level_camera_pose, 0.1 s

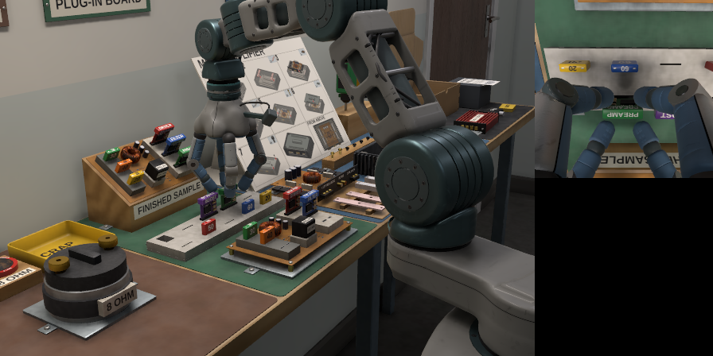R -81 386 1135, 0 100 0, -98 0 -19, 37, tips 0 -28 157, 28 0 158, 0 28 157, -28 0 158. Base. Camera 450, -1 32 95, 100 2 0
R480596534500600500402500481037t500500500i500500500m500500500r500500500 B500500500

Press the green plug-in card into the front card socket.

R480598534499600500402499481037
